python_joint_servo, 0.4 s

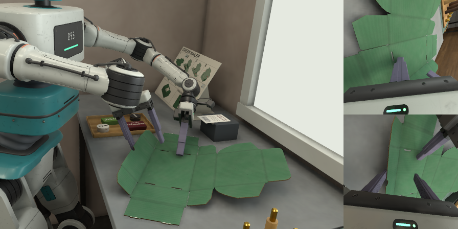R joints 81 1 -99 110 56 -95 25, 376 54 65, 42 -3 -91, 90 -6 42, 90. L joints 70 46 -92 83 122 -53 13, 486 111 16, -4 -68 -73, -6 -73 68, 0. Torso joints 357. Base. Camera 515 -913 536, -6 93 -35, 99 10 8
right.servo_j([1.416, 0.013, -1.725, 1.921, 0.979, -1.661, 0.428])
right.gripper.move(0.090)
left.servo_j([1.219, 0.800, -1.608, 1.441, 2.132, -0.927, 0.225])
left.gripper.move(0.000)
torso.move(0.357)
base.move(0.000, 0.000, 0.000)

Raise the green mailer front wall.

right.servo_j([1.461, 0.058, -1.667, 1.816, 1.024, -1.613, 0.274])
left.servo_j([1.209, 0.784, -1.621, 1.422, 2.117, -0.919, 0.226])
torso.move(0.355)
